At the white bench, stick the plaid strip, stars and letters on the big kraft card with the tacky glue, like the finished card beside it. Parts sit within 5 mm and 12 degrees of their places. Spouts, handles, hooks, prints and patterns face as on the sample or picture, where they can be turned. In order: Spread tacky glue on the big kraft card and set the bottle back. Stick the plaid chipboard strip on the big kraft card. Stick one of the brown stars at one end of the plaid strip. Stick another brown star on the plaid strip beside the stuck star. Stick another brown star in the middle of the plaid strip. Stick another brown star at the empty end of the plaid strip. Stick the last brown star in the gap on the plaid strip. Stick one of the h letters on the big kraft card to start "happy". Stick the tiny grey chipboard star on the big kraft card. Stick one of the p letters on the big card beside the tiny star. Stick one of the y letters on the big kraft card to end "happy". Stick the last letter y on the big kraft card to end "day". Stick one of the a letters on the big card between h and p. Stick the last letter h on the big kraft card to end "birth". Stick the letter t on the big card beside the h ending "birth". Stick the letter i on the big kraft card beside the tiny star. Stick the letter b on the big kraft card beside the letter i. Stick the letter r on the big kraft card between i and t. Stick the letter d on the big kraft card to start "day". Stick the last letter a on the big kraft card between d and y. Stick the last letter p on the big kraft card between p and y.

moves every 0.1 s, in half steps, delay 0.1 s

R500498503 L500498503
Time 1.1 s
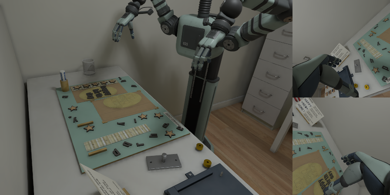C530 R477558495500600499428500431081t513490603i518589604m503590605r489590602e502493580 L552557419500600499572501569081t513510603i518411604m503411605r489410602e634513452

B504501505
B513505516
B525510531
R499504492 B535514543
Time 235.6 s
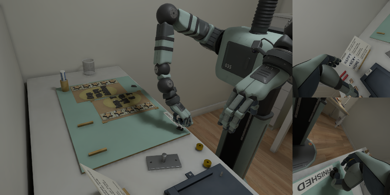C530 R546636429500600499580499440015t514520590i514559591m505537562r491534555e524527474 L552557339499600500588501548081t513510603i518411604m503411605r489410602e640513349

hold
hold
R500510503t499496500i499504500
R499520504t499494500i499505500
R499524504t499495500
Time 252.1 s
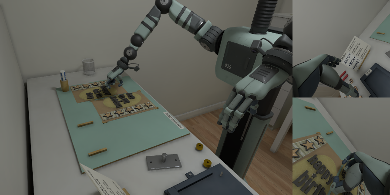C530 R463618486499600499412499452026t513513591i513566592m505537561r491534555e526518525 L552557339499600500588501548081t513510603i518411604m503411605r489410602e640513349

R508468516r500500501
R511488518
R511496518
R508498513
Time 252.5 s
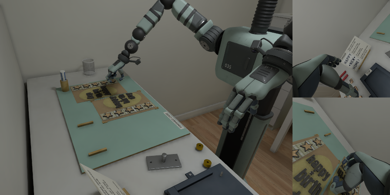C530 R465614490500600499412499452026t513513591i513566592m505537562r491534555e529515528 L552557339500600500588501548081t513510603i518411604m503411605r489410602e640513349

hold
hold
hold
hold
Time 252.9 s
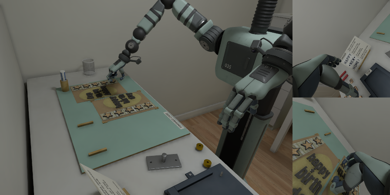C530 R465614490500600499412499452026t513513591i513566592m505537562r491534556e529515529 L552557339500600500588501548081t513510603i518411604m503411605r489410602e640513349

hold
hold
hold
hold
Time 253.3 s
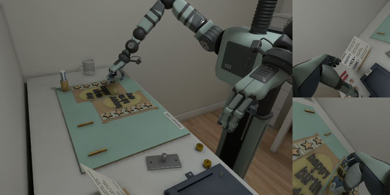C530 R465614490500600499412499452026t513513591i513566592m505537562r491534556e529515528 L552557339500600500588501548081t513510603i518411604m503411605r489410602e640513349

hold
hold
hold
hold
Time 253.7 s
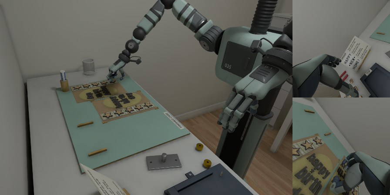C530 R465614490500600499412499452026t513513591i513566592m505537562r491534556e529515528 L552557339500600500588501548081t513510603i518411604m503411605r489410602e640513349

done
